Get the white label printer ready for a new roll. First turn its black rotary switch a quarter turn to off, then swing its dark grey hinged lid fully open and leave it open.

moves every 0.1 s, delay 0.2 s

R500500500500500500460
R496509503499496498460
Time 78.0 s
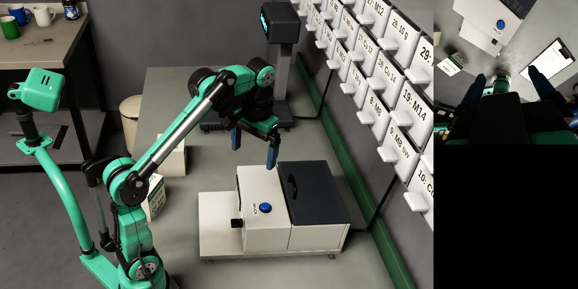C539 R520626394500600500576500435076

R490524508498490495460
R486535510498486493464
R485537511498485492500
R484538511497485492500
R486538511497485492500
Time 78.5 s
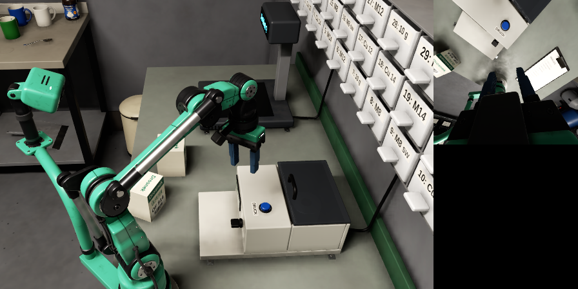C539 R514640398510599498586490450036

R487539511497485492500
R488538511497485493500
R489539511497485493500
R490540511498485492500
R493540510498485492500
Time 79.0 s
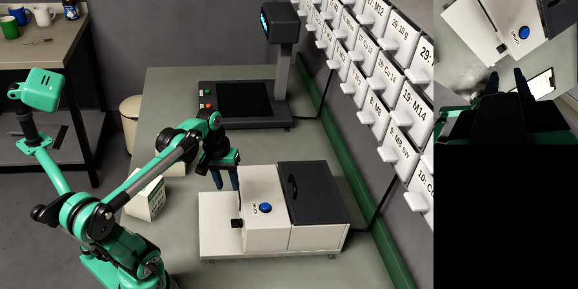C539 R508659403524597497594476475028

R496539509497485493500
R499537508497486493500
R503533505498488494500
R504522502499492496500
R502509501
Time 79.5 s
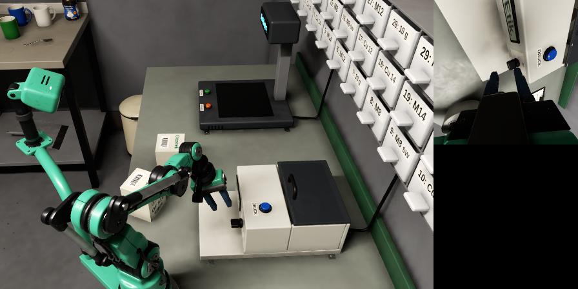C539 R505681408538592502592462502028

hold
R500500500
hold
R502505500
R505513500
R506516500
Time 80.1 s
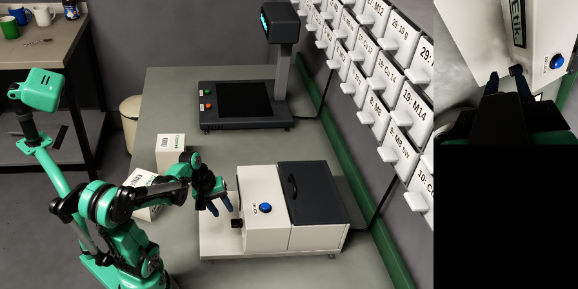C539 R506685409540591503591459507028

R504514500
R501511499
R500510499
R500510497
R500508495
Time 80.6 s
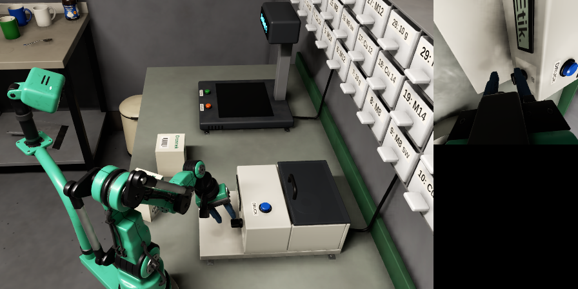C539 R508692409541591504591459507028

R500504496
hold
hold
R499495503
R497487508
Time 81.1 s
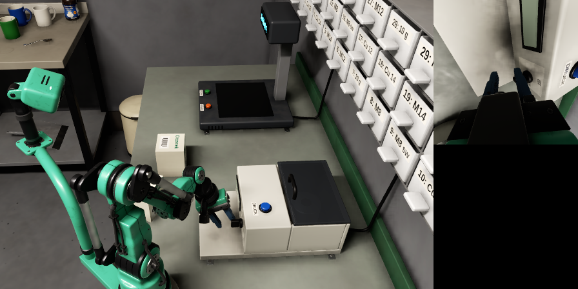C539 R508694408541591504591459507028

R498475509
R501464508
R508458509
R517459511
R530469513
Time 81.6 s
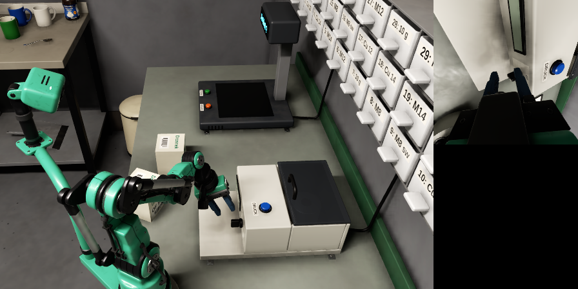C539 R508684411540591503591460507028

R541482515
R547493514
R546500511
R542504509
R536505507
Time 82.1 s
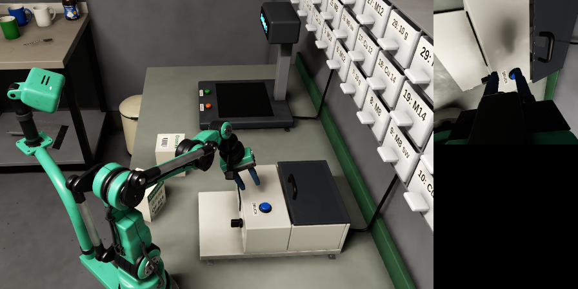C539 R527670419540592503591460506028

R520503503
R507501501
hold
hold
R505507500
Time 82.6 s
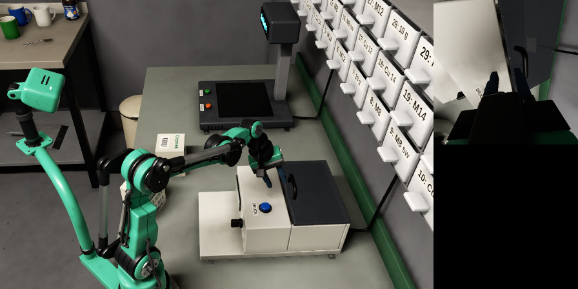C539 R539672422540592503591460507028

R510514501
R510512501
R508506500
R506498500500500498500
R505491500500500496500
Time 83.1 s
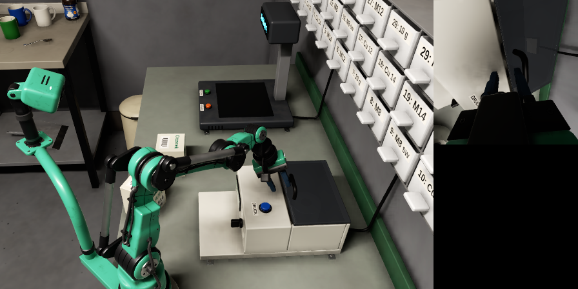C539 R543676422540591503591459506028

R509486501500500492500
R513482501500500489500
R519478501501500486500
R525475501501500485500
R529470502501500484500
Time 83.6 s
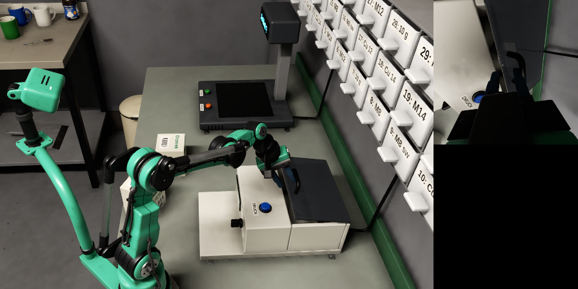C539 R547669423552585503585448506027

R531467502501500484500
R532467501501500485500
R533470501501500485500
R533477502501500486500
R532484502500500488500
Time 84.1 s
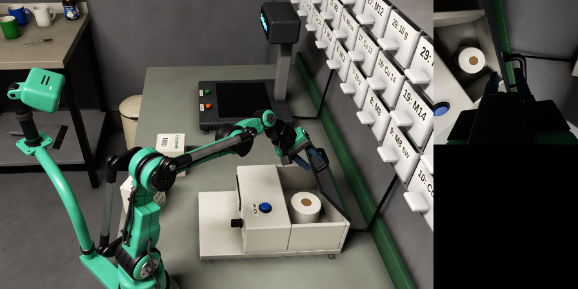C539 R564653424574567505567426505028

R531489502500500491500
R528494501500500494500
R522498501500500496500
R517500501
R512500501500500499500
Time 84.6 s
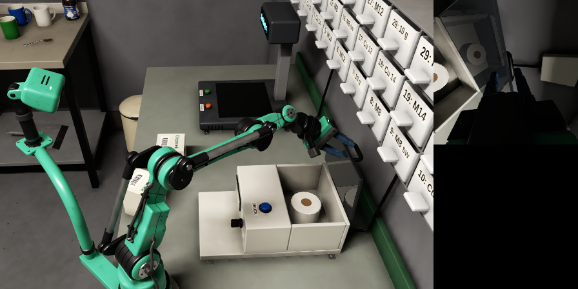C539 R581646425585553506553415504028

R507500500
hold
hold
R488498499500500499540
R473495498500500499540
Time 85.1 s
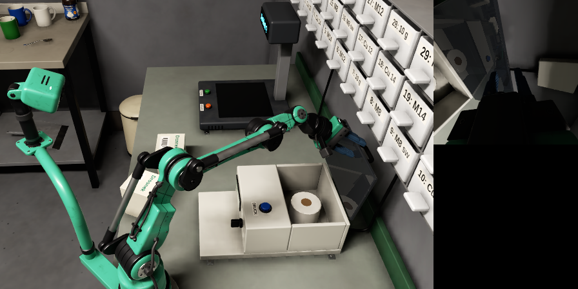C539 R585646425585552506552415504028

R460492498500500500540
R452490498500500500540
R452491498500500500532
R457492498
R474495498
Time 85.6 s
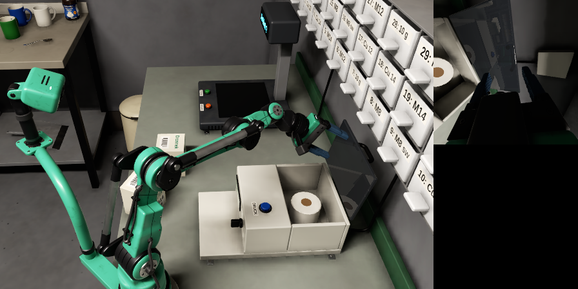C539 R566642424586551506551414504068

hold
R499500500
hold
hold
hold
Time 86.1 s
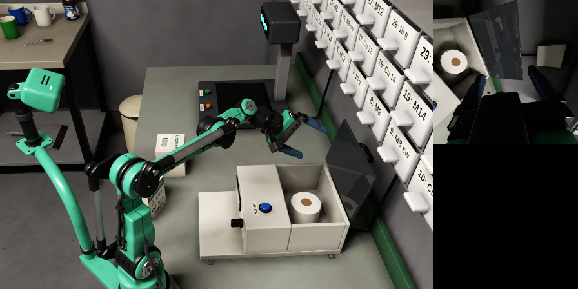C539 R557640423586551506551414504076

hold
hold
hold
hold
hold
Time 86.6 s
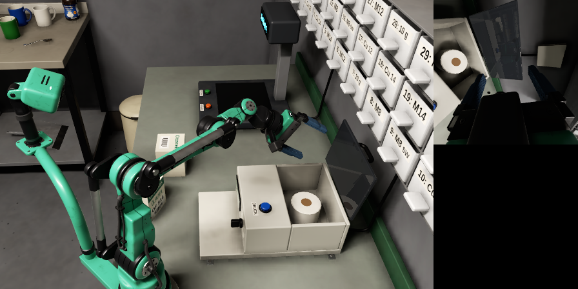C539 R557640423586551506551414504076

hold
hold
hold
hold
hold
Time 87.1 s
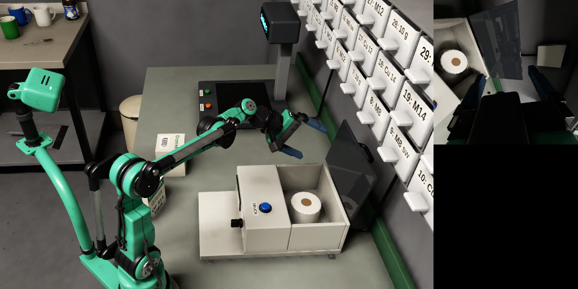C539 R557640423586551506551414504076

done
